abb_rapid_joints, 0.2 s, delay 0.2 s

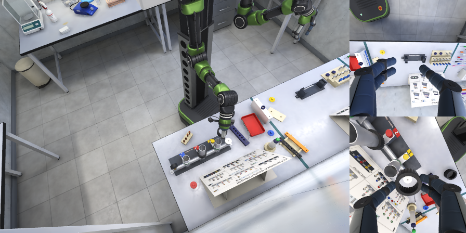R joints 20 2 102 -19 -69 -150, 497 -406 219, 0 1 -100, -66 75 1, 48, tips 0 -33 145, 12 32 147, -12 32 147. L joints 5 -3 135 -38 -98 -129, 448 323 386, 20 5 -98, 34 93 12, 48, tips 0 33 145, 12 -32 147, -12 -32 146. Torso joints 831. Base. Camera 717 -824 1218, -42 25 -87, 66 74 -10
T_ROB_R: MoveAbsJ [19.9,2.0,101.6,-19.1,-68.6,-149.6], vmax, fine, tool0;
T_ROB_R: g_MoveTo 48.0;
T_ROB_R: Set_thumb [0.0,-32.9,145.0];
T_ROB_R: Set_index [11.5,31.9,146.5];
T_ROB_R: Set_middle [-11.5,32.3,146.8];
T_ROB_L: MoveAbsJ [4.7,-2.9,134.7,-37.8,-97.6,-129.1], vmax, fine, tool0;
T_ROB_L: g_MoveTo 48.3;
T_ROB_L: Set_thumb [0.0,33.4,145.4];
T_ROB_L: Set_index [11.5,-32.0,146.7];
T_ROB_L: Set_middle [-11.5,-32.2,146.1];
Set_torso [831.0];
Set_base [0.0,0.0,0.0];

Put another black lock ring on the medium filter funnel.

T_ROB_R: MoveAbsJ [25.0,6.5,95.3,-15.4,-64.4,-155.4], vmax, fine, tool0;
T_ROB_R: g_MoveTo 33.0;
T_ROB_R: Set_thumb [0.0,-19.9,142.0];
T_ROB_R: Set_index [11.5,20.6,144.5];
T_ROB_R: Set_middle [-11.5,20.5,144.7];
T_ROB_L: MoveAbsJ [4.7,-2.9,134.8,-37.8,-97.6,-129.1], vmax, fine, tool0;
T_ROB_L: g_MoveTo 48.5;
T_ROB_L: Set_thumb [0.0,33.6,145.4];
T_ROB_L: Set_index [11.5,-32.4,146.8];
T_ROB_L: Set_middle [-11.5,-32.9,146.2];
Set_base [0.0,0.1,0.0];
